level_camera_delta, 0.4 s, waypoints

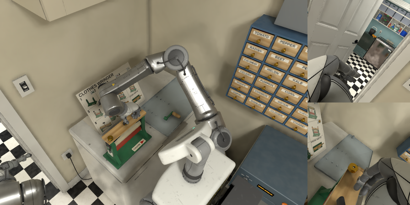R -112 866 693, 0 100 0, 66 0 75, 40, tips 15 26 133, 26 82 136, 6 82 136, -11 44 71. L -546 748 414, 1 44 90, 100 -7 3, 104, tips 9 10 133, 25 -112 135, 6 -113 135, -11 -113 131. Base. Camera 1124, 1 73 68, 100 -1 0

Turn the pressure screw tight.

R470501504500500500509t498490501i500500500m500500500r500500500 L499500500500500500500m500500500 B500500500
